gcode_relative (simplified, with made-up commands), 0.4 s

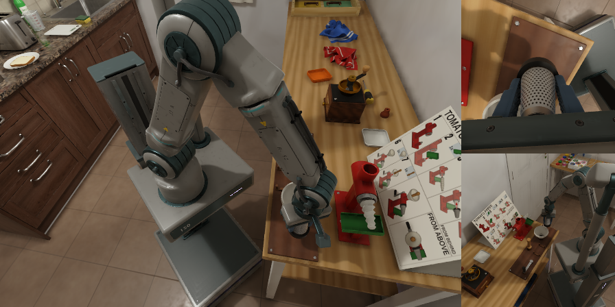R 392 190 922, -5 5 -100, -39 -92 -3, 44. Base. Camera 525 -91 1571, -55 34 -76, 60 80 -8

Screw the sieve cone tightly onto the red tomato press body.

G91 G1 X24.3 Y17.3 Z45.3 A12.3 B10.4 C2.1 S34.4
